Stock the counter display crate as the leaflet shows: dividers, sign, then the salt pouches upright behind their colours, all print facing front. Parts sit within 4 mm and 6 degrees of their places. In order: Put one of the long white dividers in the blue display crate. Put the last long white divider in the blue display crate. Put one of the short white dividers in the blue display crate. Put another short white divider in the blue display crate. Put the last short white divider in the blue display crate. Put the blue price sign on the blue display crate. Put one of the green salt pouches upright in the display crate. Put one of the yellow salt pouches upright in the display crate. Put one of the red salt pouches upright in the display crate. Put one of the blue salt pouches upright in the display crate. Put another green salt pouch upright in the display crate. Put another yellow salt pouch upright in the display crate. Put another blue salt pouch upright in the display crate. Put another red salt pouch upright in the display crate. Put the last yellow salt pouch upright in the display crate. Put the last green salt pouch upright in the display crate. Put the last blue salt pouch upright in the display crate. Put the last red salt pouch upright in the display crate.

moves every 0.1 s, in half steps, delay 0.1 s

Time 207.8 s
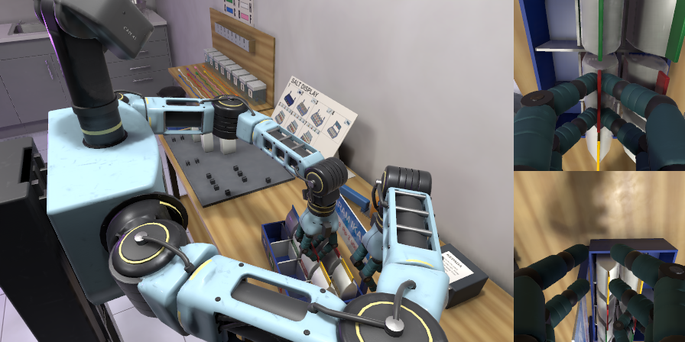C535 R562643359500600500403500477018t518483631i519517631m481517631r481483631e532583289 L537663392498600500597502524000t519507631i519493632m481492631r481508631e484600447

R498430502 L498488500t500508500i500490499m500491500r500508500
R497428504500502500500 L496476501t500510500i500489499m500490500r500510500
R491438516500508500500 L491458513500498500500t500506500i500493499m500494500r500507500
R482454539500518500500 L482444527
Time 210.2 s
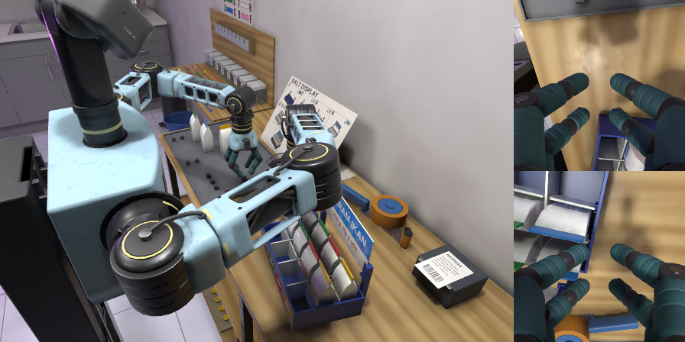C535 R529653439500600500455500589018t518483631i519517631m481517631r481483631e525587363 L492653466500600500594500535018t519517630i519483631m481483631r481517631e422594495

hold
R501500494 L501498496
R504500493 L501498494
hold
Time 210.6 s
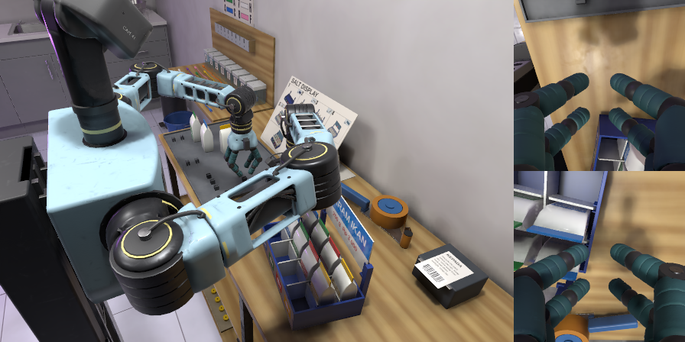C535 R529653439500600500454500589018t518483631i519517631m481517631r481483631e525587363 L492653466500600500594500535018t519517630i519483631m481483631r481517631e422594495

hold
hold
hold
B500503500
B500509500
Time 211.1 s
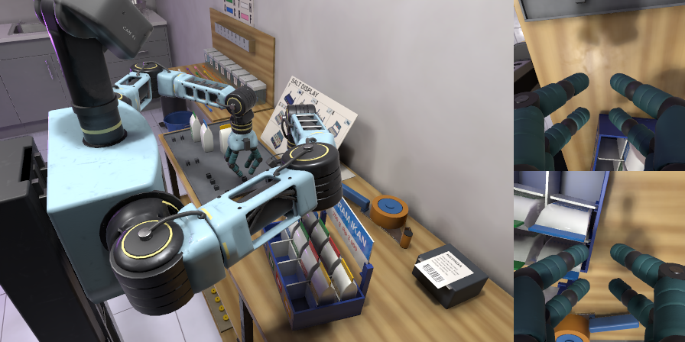C535 R529653439500600500454500589018t518483631i519517631m481517631r481483631e525587363 L492653466500600500594500535018t519517630i519483631m481483631r481517631e422594495

B500516500
B500522500
B500528500
B500535500
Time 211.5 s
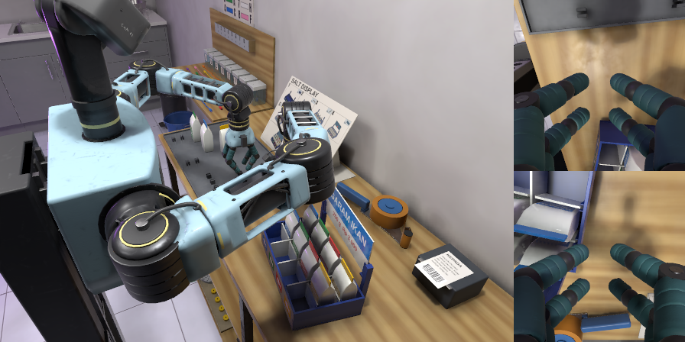C535 R527653445500600500454500589018t518483631i519517631m481517631r481483631e523587368 L489653472500600500594500535018t519517630i519483631m481483631r481517631e419594500

B500540500
B500545500
B500549500
B500554500
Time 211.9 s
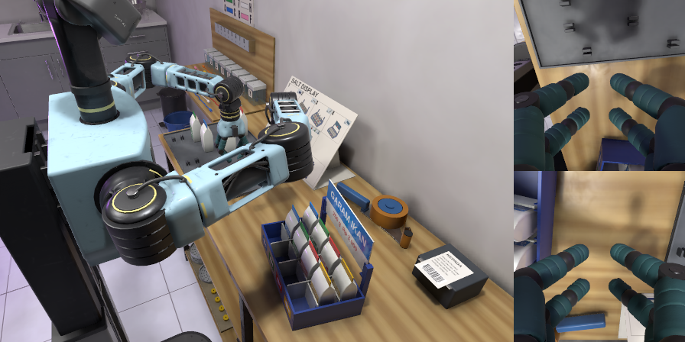C535 R519653460500600500454500589018t518483631i519517631m481517631r481483631e516587382 L482653487500600500594500535018t519517630i519483631m481483631r481517631e412594515

B500557500
B500560500
B500562500
B500564500
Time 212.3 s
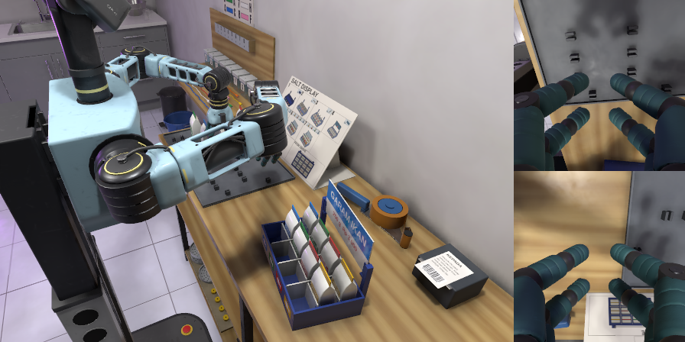C535 R508653482500600500454500589018t518483631i519517631m481517631r481483631e505587404 L471653509500600500594500535018t519517630i519483631m481483631r481517631e402594536

B500564500
L499498496 B500564500
B500564500
B500563500
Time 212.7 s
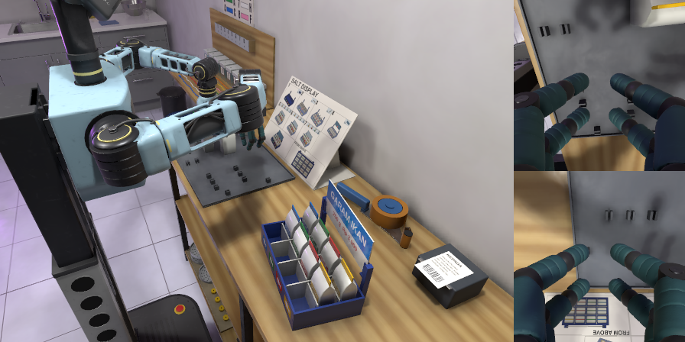C535 R495653509500600500454500589018t518483631i519517631m481517631r481483631e491587433 L458653536500600500594500535018t519517630i519483631m481483631r481517631e387594566

B500561500
B500558500
B500555500
B500551500
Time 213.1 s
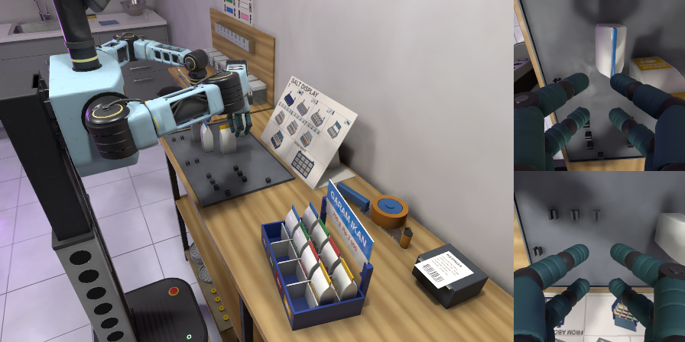C535 R485653529500600500454500589018t518483631i519517631m481517631r481483631e483587450 L448653556500600500594500535018t519517630i519483631m481483631r481517631e379594583

B500546500
B500541500
B500536500
B500531500
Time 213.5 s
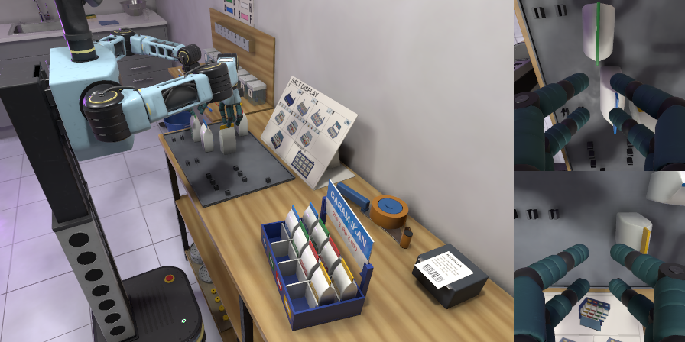C535 R477653546500600500454500589018t518483631i519517631m481517631r481483631e474587468 L440653573500600500594500535018t519517630i519483631m481483631r481517631e371594601

B500524500
B500518500
B500511500
hold
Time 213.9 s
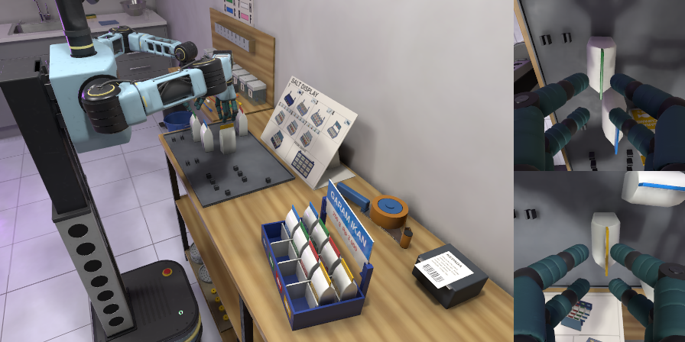C535 R473653555500600500454500589018t518483631i519517631m481517631r481483631e469587478 L436653581500600500594500535018t519517630i519483631m481483631r481517631e366594610

hold
hold
R496510497 L498510500
R493524503 L497524505
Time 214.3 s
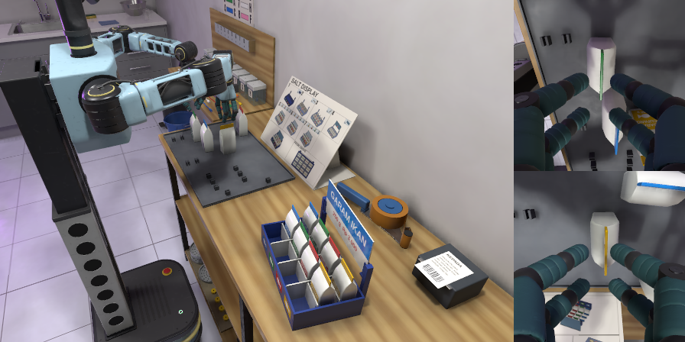C535 R473653554500600500455500589018t518483631i519517631m481517631r481483631e469587479 L436653581500600500594500535018t519517630i519483631m481483631r481517631e365594611

R493542505 L498542508
R495552503 L501550506
R498546500 L502544502
R499534496 L500532498
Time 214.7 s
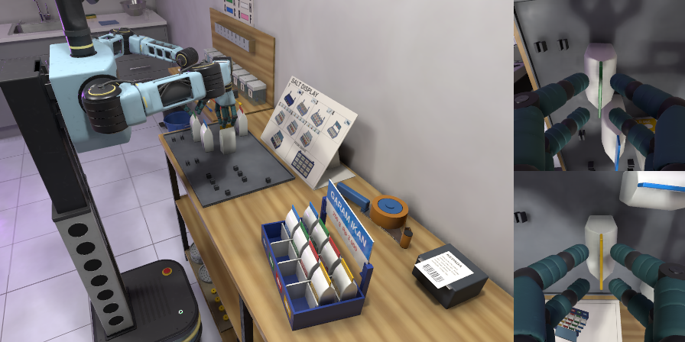C535 R472660556500600499455501589018t518483631i519517631m481517631r481483631e468590480 L436660583500600500594500535018t519517630i519483631m481483631r481517631e365596611

R499516496 L499516496
hold
hold
hold
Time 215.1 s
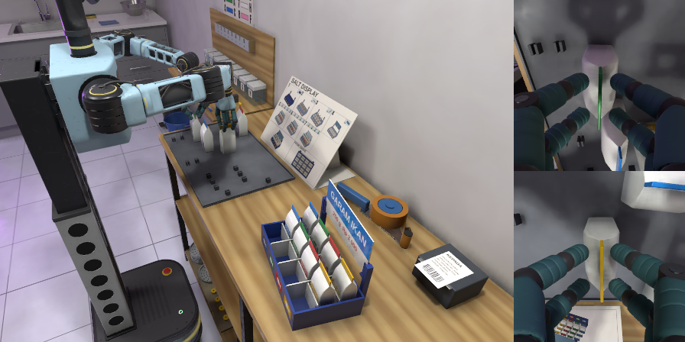C535 R472664556500600500455500589018t518483631i519517631m481517631r481483631e467592481 L436664583500600500594500535018t519517630i519483631m481483631r481517631e366597611

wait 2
Rt500506500i500494500m500496501r500505500 L498498498t500496500i500504500m500504500r500496500
hold
Ri500494500m500496500r500505500 Li500504500m500504500
Rt500506500i500494500m500494500r500505500 Lt500496500i500504500m500504500r500496500
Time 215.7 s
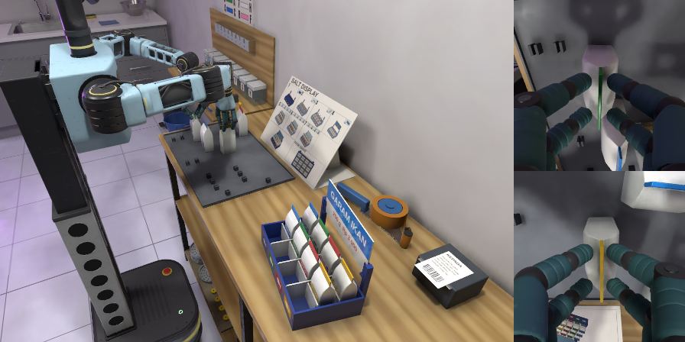C535 R472664556500600500455500589008t518489631i519512632m481514631r481487631e467592481 L436664583500600500594500535011t519513630i519487631m481486631r481514631e365597611

Rt500506500i500494500m500494500r500505500 Li500504500m500504500r500496500
Rt500506500i500494500r500505500 Lt500496500i500504500m500504500
Ri500498500m500494500r500505500 Lt500496500i500504500m500504500r500496500
Rt500501499i500499499m500499499r500505500 Li500504500m500504500r500496500
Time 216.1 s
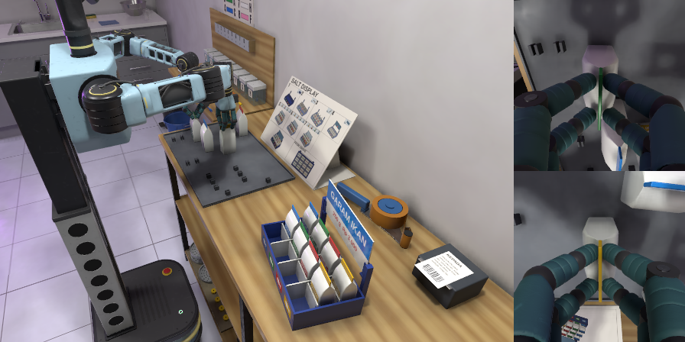C535 R472663556500600500454500589000t518493632i519509632m481509632r481491631e467592481 L436664583500600500594500535004t519510631i519490631m481490631r481511631e365597611

Rt500511494i500483491m500485492r500513493 Lt500496500i500504500m500504500
Rt500520488i500470481m500472482r500525483 Lt500501500i500502500m500499500r500496500
Rt500526483i500461471m500463472r500534474 Lt500496498i500507497m500507497r500494497
Rt500525484i500463472m500464473r500533475 Lt500486493i500521488m500521488r500480489
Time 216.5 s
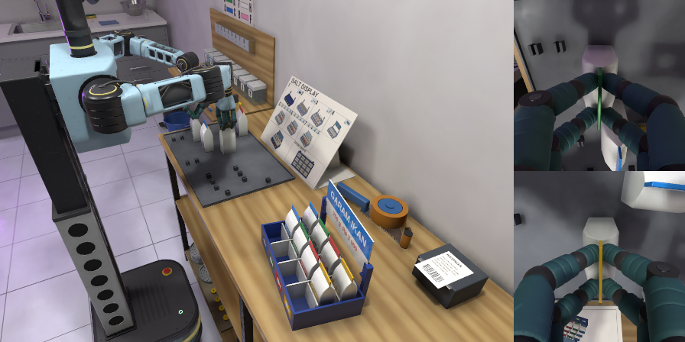C535 R472664556500600500454500589000t518495630i519508631m481507631r481494630e467592481 L436663583500600500594500535000t519509631i519492631m481491631r481508631e365597611

Rt500524485m500465474r500532476 Lt500478487i500532478m500533478r500469479
Lt500477485i500534474m500534474r500467475
R498498498 L498498498m500533475
R498498502502500500500 L500498500t500478487
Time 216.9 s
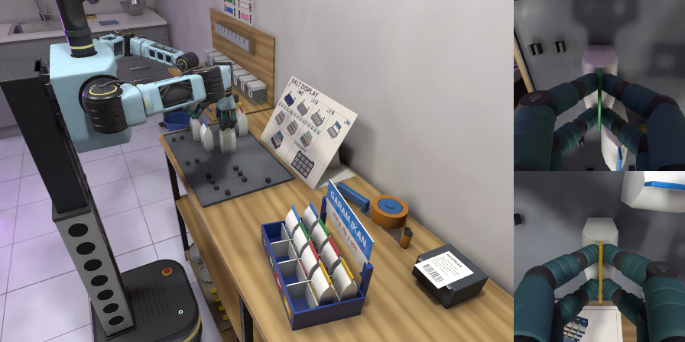C535 R472664556500600500455500589000t518495630i519507631m481507631r481494630e467592480 L436664583500600500594500535000t519506629i519494630m481494630r481506630e365597611

R497494504 L500494502i500533475m500533476r500468476
R498488502 L500486502
R498466498 L498472500
R497436495 L498454498
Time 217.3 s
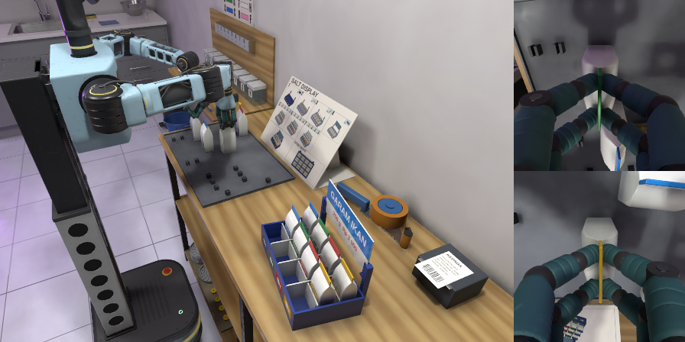C535 R472662557500600500454500589000t518495630i519507631m481507631r481494630e467591481 L436662584500600500594500535000t519506630i519494630m481494630r481506630e365597611

R498414489500496500500 L497442495
R496404481500490500500 L499432496
R496416467500482500500 L499430496
R496436448500470500500 L499430496
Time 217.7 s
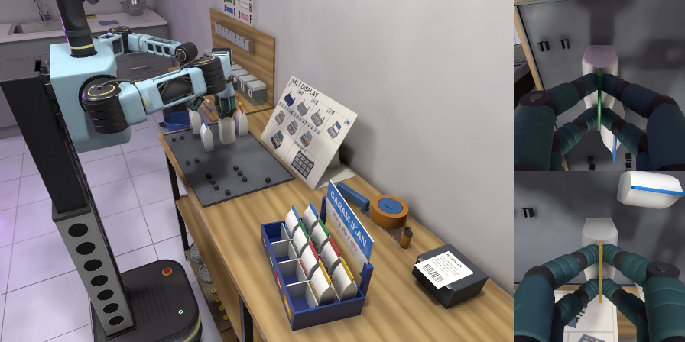C535 R472649555500600501451500587000t518495630i519507631m481507631r481494630e469586479 L436653584500600500594500535000t519506630i519494630m481494630r481506630e364595611

R495458434500462500500 L499430496
R495470425500456500500 L499430496
R493476423500454500500 L499430496
R493476421498454500500 L498430498
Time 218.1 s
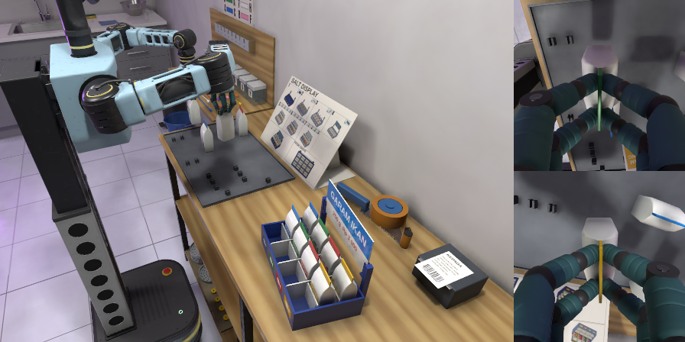C535 R471642544500600501433499574000t518495630i519507631m481507631r481494630e474580468 L436641583500600500594500535000t519506630i519494630m481494630r481506630e364592611

R493476421498454502500 L499432496
R493476423498454502500 L502434492e515478499
R493478423498454502500 L509442475e529480498
R493478421498454500500 L518458451500502500500e548480493
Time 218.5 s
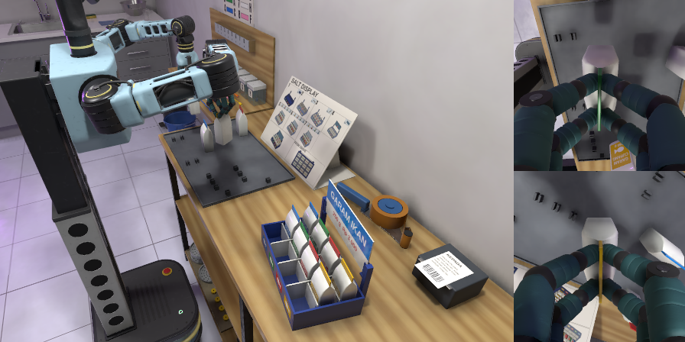C535 R471637530500600501413500550000t518495630i519507631m481507631r481494630e480577453 L436628582500600500594500535000t519506630i519494630m481494630r481506630e367588611

R493478421498454500500 L530474420500506500500e574488488
R493478421500454500500 L542488394500508500500e594486480
R493476423500454502500 L549496377500508500500
R493478421498454502500 L552502372500508500500
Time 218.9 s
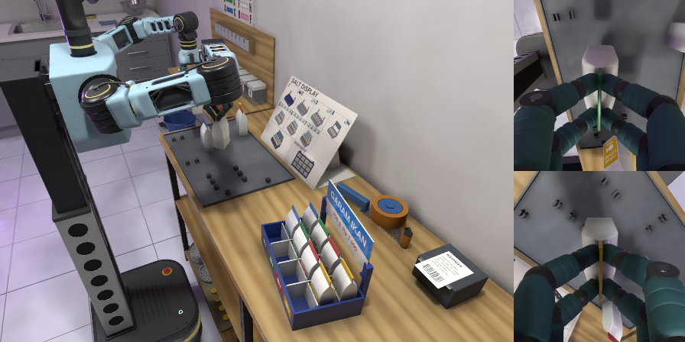C535 R470634518501600501404500528000t518495630i519507631m481507631r481494630e481576443 L442625569500600500595500532000t519506630i519494630m481494630r481506630e376586610

R493476421498454502500 L553502370500508500500
R493478423498452500500 L550502371498508500500
R493478425498454500500 L550502373498508500500
R492478429498456500500 L547502377498506498500
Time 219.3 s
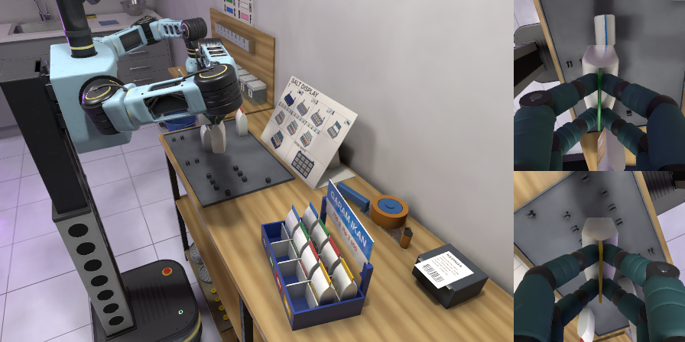C535 R470630505500600501400500500000t518495630i519507631m481507631r481494630e481576430 L452626547499600501596500527000t519506630i519494630m481494630r481506630e397584602

R492480437498462502500 L542502392498506498500
R493484454500472500500 L531500418
R493492472500482500500 L518500451498504498500
R494494489 L506500479
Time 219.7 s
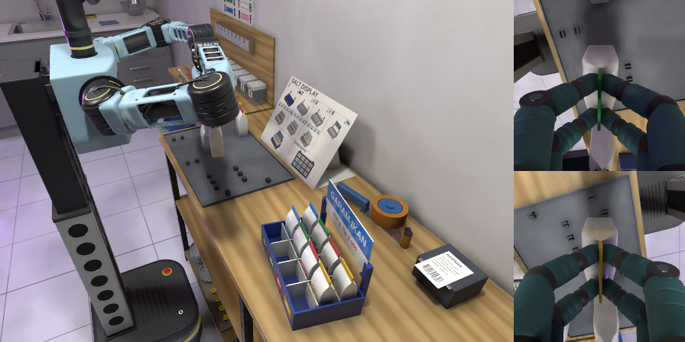C535 R469627494500600501402501478000t518495630i519507631m481507631r481494630e479577418 L460627529499600501597500524000t519506630i519494630m481494630r481506630e413583588

R496496497498496502500
hold
hold
hold
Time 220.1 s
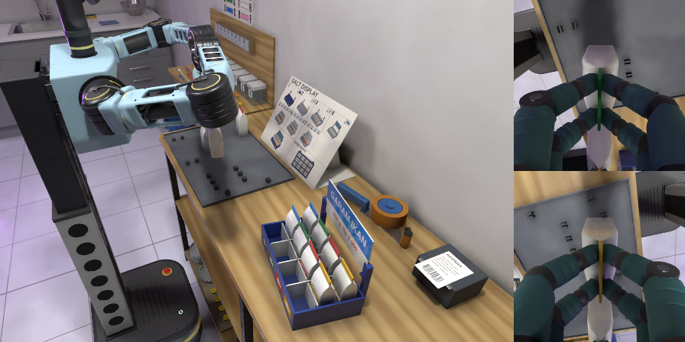C535 R469627494499600500403500476000t518495630i519507631m481507631r481494630e479577418 L460627528500600500597500524000t519506630i519494630m481494630r481506630e414583588

R496498499
hold
R493498503 L496496501
R493498505 L495496503
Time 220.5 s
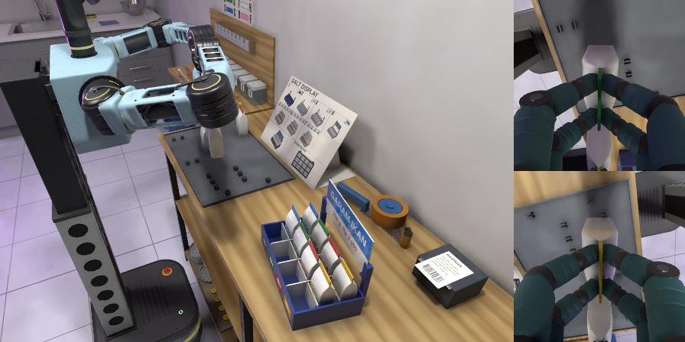C535 R469627494499600500403500476000t518495630i519507631m481507631r481494630e479577418 L460627528500600500597500524000t519506630i519494630m481494630r481506630e414583588

hold
L496498501
hold
Lt500479488i500534474
hold
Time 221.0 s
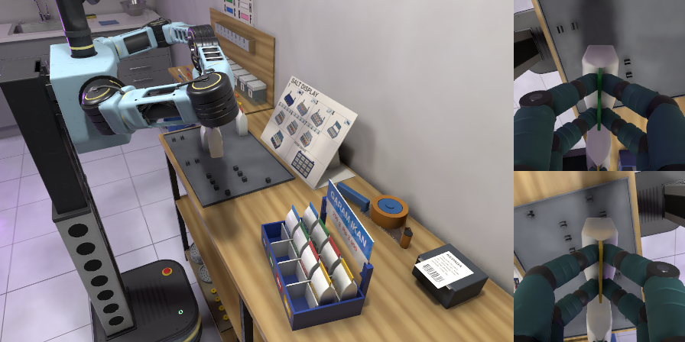C535 R468627494499600500403500476000t518495630i519507631m481507631r481494630e479577419 L460627529500600500597500524000t519506630i519494630m481494630r481506630e413583588

B500498500
B500493500
B500485500
B500478500
B500471500
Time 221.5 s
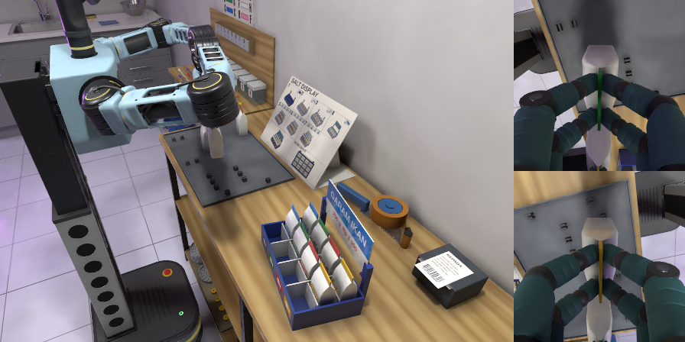C535 R470627492500600500403500476000t518495630i519507631m481507631r481494630e482577414 L461627526500600500597500524000t519506630i519494630m481494630r481506630e416583583

B500465500
B500458500
B500453499
B500448499
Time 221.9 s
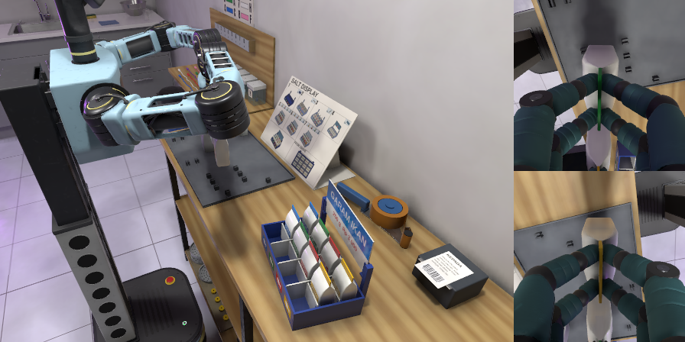C535 R476627479500600500403500476000t518495630i519507631m481507631r481494630e487577403 L467627514500600500597500524000t519506630i519494630m481494630r481506630e421583573

B500444499
B500440500
B500437500
B500435500
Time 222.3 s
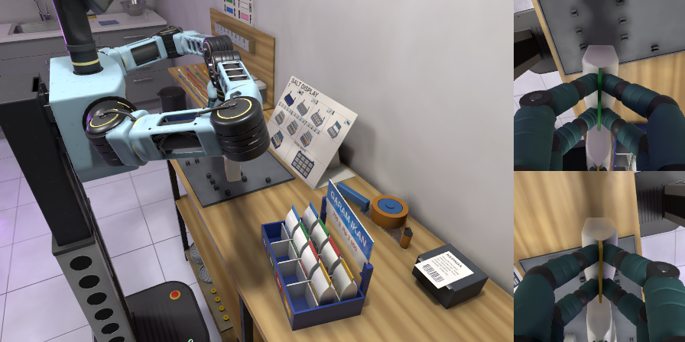C535 R486627459500600500403500476000t518495630i519507631m481507631r481494630e497577383 L478627493500600500597500523000t519506630i519494630m481494630r481506630e431583552

B500433499
B500432499
B500431500
B500432500
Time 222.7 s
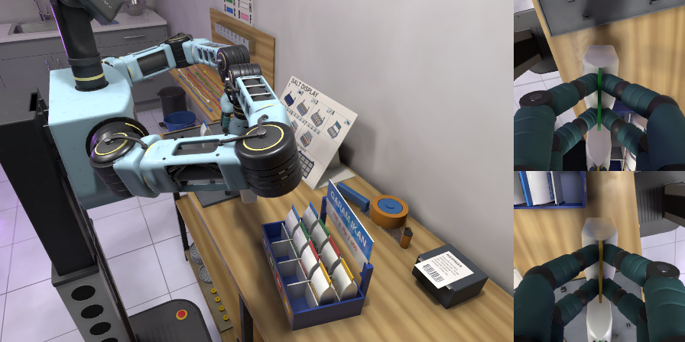C535 R498627433499600500403500477000t518495630i519507631m481507631r481494630e509577357 L490627467500600500597500523000t519506630i519494630m481494630r481506630e444583527

B500433499
B500435499
B500438500
B500442500
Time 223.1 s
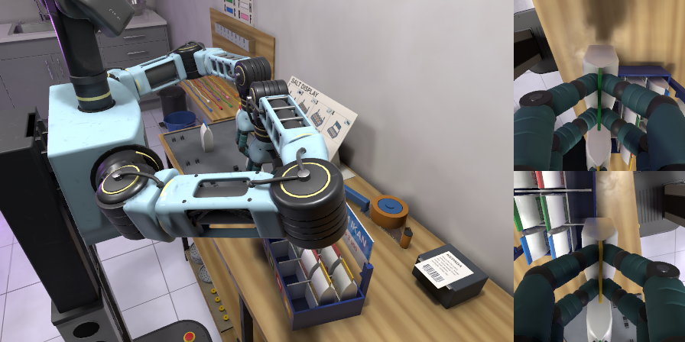C535 R510627407499600500403500477000t518495630i519507631m481507631r481494630e521577332 L502627442500600500597500523000t519506630i519494630m481494630r481506630e456583502

B500445500
B500450500
B500455499
B500461499
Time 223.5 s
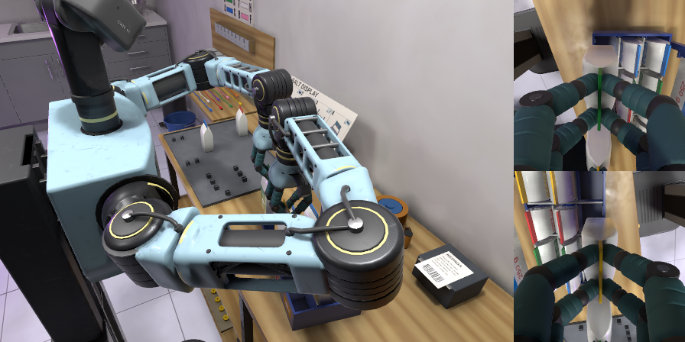C535 R522627384499600501403500477000t518495630i519507631m481507631r481494630e533577307 L514627419500600500597500523000t519506630i519494630m481494630r481506630e468583477

Lt500480488r500467475 B500466500
Rt500523486i500463472r500532475 B500473500
B500480500
B500487500
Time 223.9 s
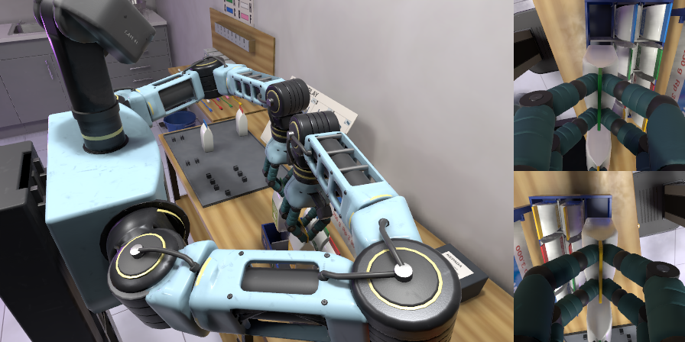C535 R527627373499600501403500477000t518495630i519507631m481507631r481494630e538577298 L519627407500600500597500523000t519507630i519494630m481494630r481506630e472583468

hold
hold
hold
hold
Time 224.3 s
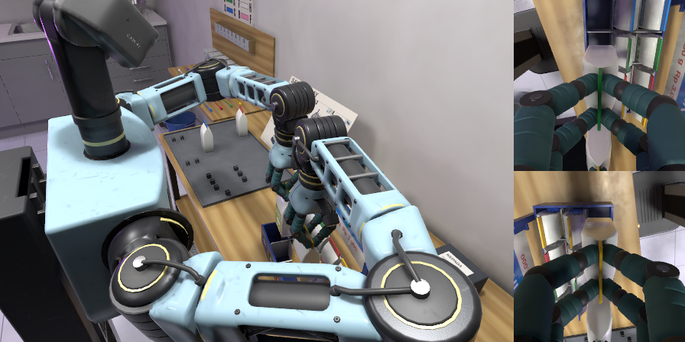C535 R528627371499600500403500477000t518495630i519507631m481507631r481495630e539577295 L520627405500600500597500523000t519507630i519494630m481494630r481506630e474583465

hold
hold
R500512500 L498512500
R502530502498498502500 L498532502500498502500
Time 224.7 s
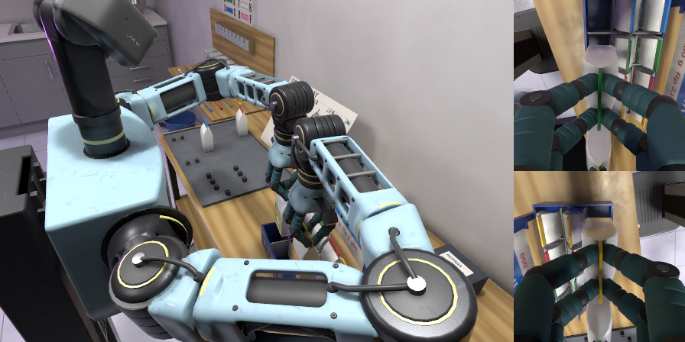C535 R528627371499600500403500477000t518495630i519507631m481507631r481495630e539577295 L520627405500600500597500523000t519507630i519494630m481494630r481506630e474583465

R501564504 L497566504
R501588504498498502500 L499590504500496502500
R500586502 L498588502500498502500
R498566500 L498568500
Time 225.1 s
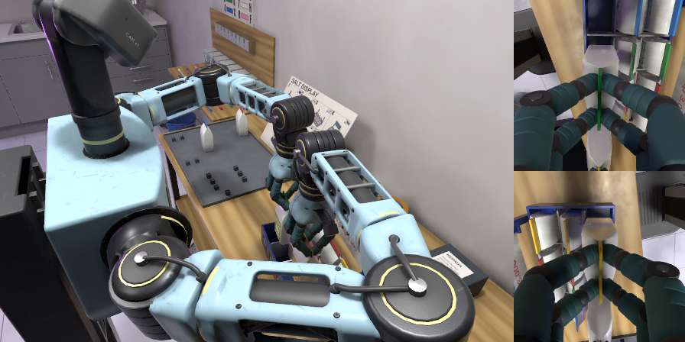C535 R529637371498600499403498476000t518495630i519507631m481507631r481495630e540581296 L520637405499600500597501524000t519507630i519494630m481494630r481506630e474588465

R496536499 L496538499
hold
R496502499
hold
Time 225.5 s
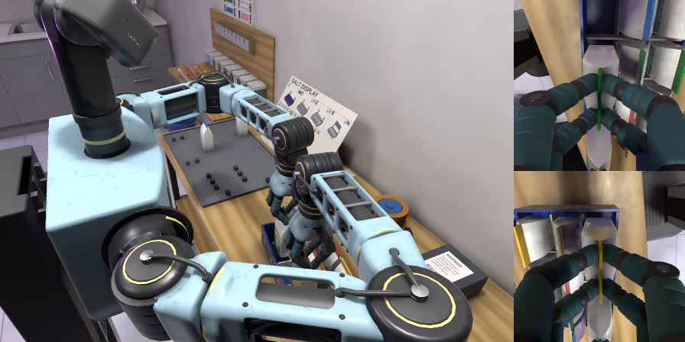C535 R529646371498600499403498476000t518495630i519507631m481507631r481495630e541585296 L520646405498600500597502524000t519507630i519494630m481494630r481506630e474592465

hold
hold
hold
R498496500
hold
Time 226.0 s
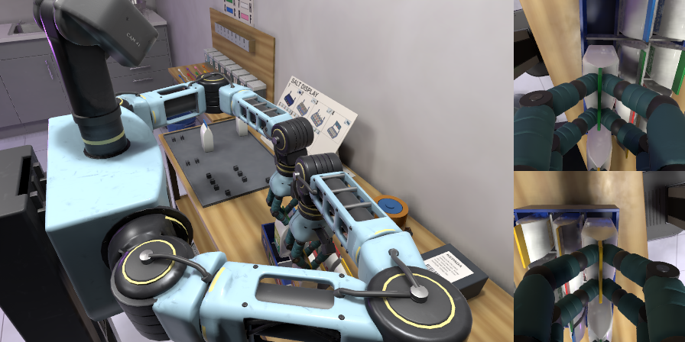C535 R529646371498600499403498476000t518495630i519507631m481507631r481495630e540585296 L520646405498600500597502525000t519507630i519494630m481494630r481506630e474592466

hold
R498502502 L498502502
R498510502500500502500 L498510502
R495534503 L496534501
R496558501 L496558501
R496574501 L496574501
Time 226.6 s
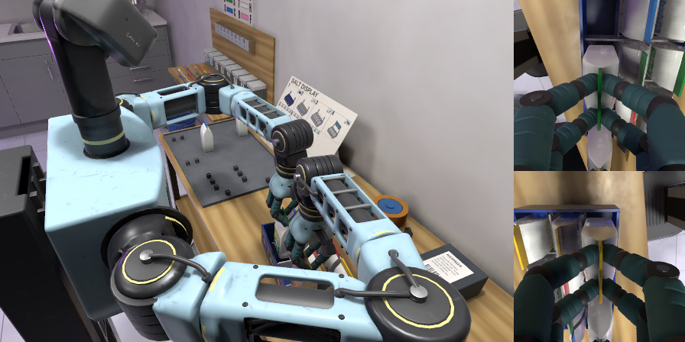C535 R529650372497600499403497476000t518495630i519507631m481507631r481495630e541587297 L520650405498600500597502524000t519507630i519494630m481494630r481506630e474594466

R496574499e504528511 L498574502
R496554499e502518509 L498556502t500480489i500534473
R496532499 L496534499500500498500
R496514499 L496514499
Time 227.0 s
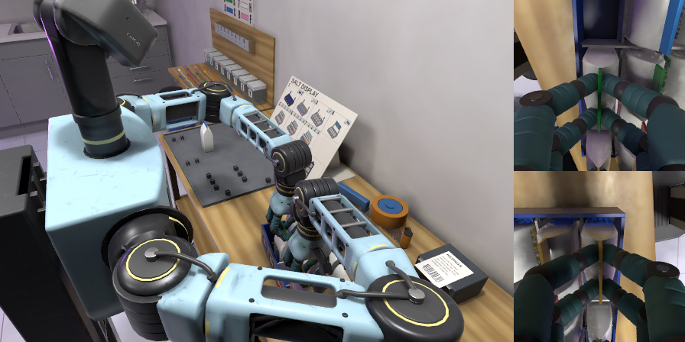C535 R529661372497600499403497476000t518495630i519507631m481507631r481495630e541591298 L520661406498600500597502525000t519507630i519494630m481494630r481506630e474599465

hold
hold
hold
Rt500518490i500470480m500472482r500525483 L498500500t500485492i500527481m500526483r500474482
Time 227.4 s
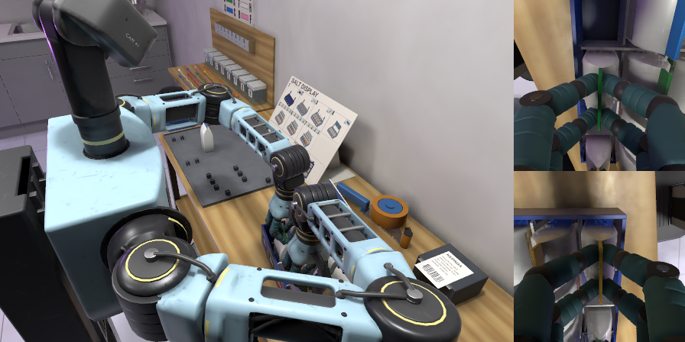C535 R529663372497600499403497476000t518495630i519507631m481507631r481495630e541591298 L520663406499600500597501525000t519507630i519494630m481494630r481506630e474600465

R500498500t500506497i500489495m500490495r500509495 Lt500495498i500510495m500510495r500490495
Rt500499500i500501500m500501500r500499500 L498498500t500501500i500499500m500499500r500501500
R498494500t500497500i500503500m500503500r500497500 L498496500t500503500i500497500m500497500r500503500
R498486500t500495500i500505500m500505500r500495500 L498488500t500505500i500495500m500495500r500505500
R498474502500498500500t500489500i500509499m500510500r500490500 L498476502500502500500t500508500i500491500m500491500r500508500
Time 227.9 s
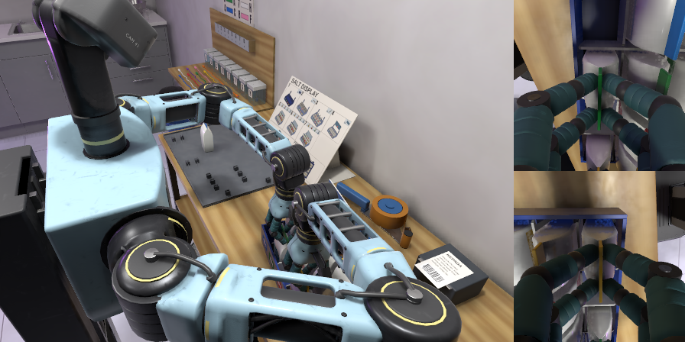C535 R529663372497600499403497476002t518492631i519510632m481510631r481492630e541591298 L520663406499600500597501525002t519509630i519491631m481491630r481509630e474600465

R497456505500488500500t500491500 L501454506500512500500
R493444515500472500500i500505500m500505500r500494501 L505442515500526500500t500505501r500505501
R489450533500444498500i500501500m500501500 L518446534500556500500t500502501
R487466553500414498500 L528460553500586500500
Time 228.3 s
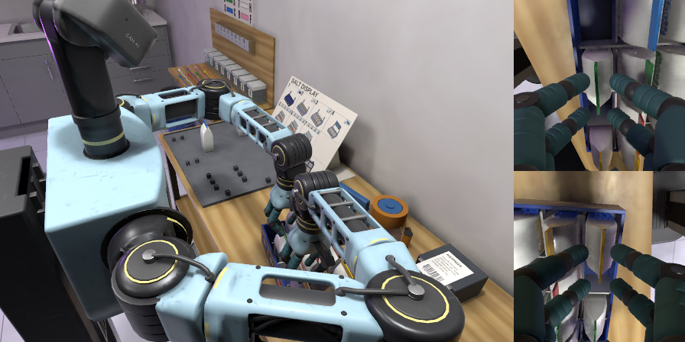C535 R528654374498600499408498461019t518483631i519518631m481518631r481483631e542588300 L522654408499600500599501510017t519517631i519483631m481483631r481516631e473595466

R485484566500392500500 L538476567500610500500r500501500
R483494572500380500500e507494579 L542488574500620500500
R481500574500374500500 L544492576500626498500
R481500574502372498500 L544492576500628498500
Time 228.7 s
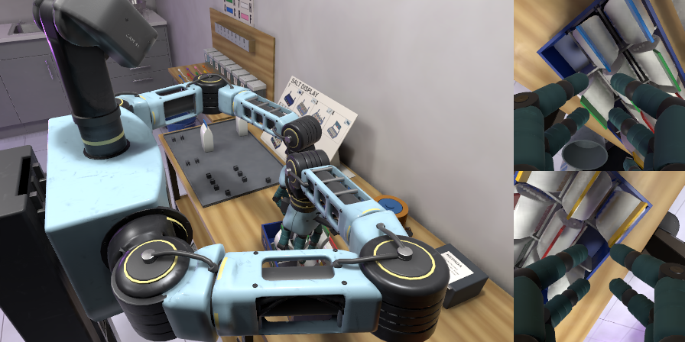C535 R526652386499600497454497411018t518483631i519517631m481517631r481483631e543587314 L529651420498600501583502444018t519517631i519483631m481483631r481517631e471594469

R481500574502372498500 L542492576500628498500
R481500574502372498500 L542494574500628500500e497488504
R482500572502372500500 L542494574500628500500
R482500572502374500500 L544492574500628498500
